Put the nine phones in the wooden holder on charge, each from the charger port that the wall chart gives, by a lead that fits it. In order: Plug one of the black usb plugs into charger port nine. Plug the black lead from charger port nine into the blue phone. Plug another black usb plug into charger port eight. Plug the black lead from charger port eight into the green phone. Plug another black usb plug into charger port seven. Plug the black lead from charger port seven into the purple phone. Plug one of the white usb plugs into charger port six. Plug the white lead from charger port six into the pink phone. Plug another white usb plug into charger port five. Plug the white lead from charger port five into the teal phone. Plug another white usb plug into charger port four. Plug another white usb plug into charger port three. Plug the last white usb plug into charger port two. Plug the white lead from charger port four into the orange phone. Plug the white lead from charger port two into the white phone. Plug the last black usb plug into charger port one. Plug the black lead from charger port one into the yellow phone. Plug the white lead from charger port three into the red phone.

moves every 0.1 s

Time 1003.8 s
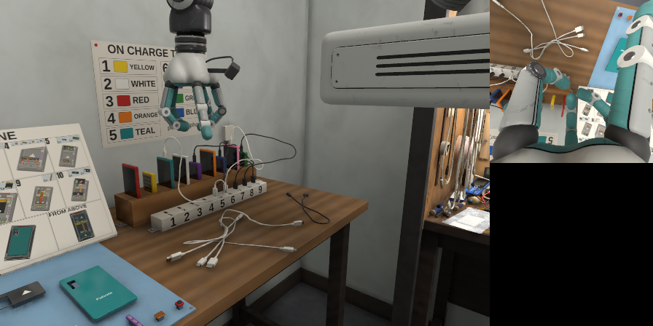C514 R469522412497600502400497500019t500482632i610464632m510514632r490514632l389464631e533382384

R482507479498529501500
R484513482497530500500
R489519487498530498500
R494527492498529496500
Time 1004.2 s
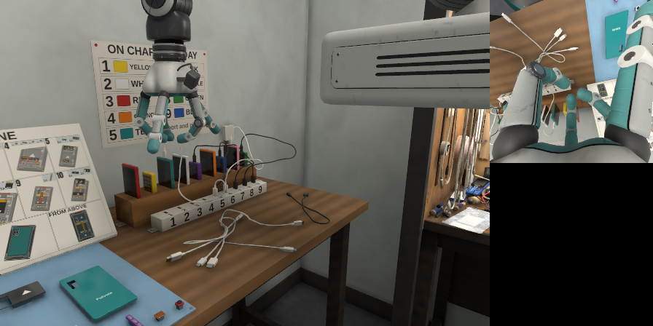C514 R462527404499600501410498543020t500482632i611464631m510514632r490514633l389464631e525386383

R498541497498518497500
R500553499
R501560500500501501500
R502559500
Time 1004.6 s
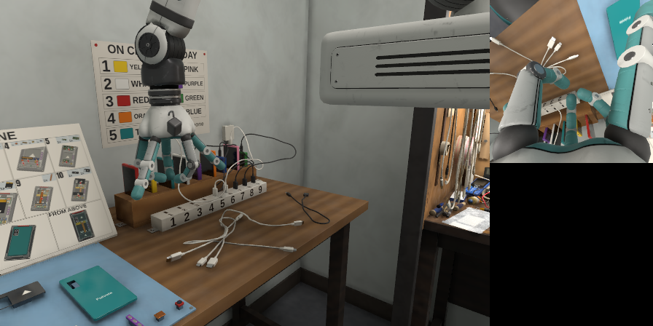C514 R461549403502600499418502557020t500482632i611464631m510515632r490514633l389464631e511399387

R502550500
R502539500501499502500
R502521500
R502506499
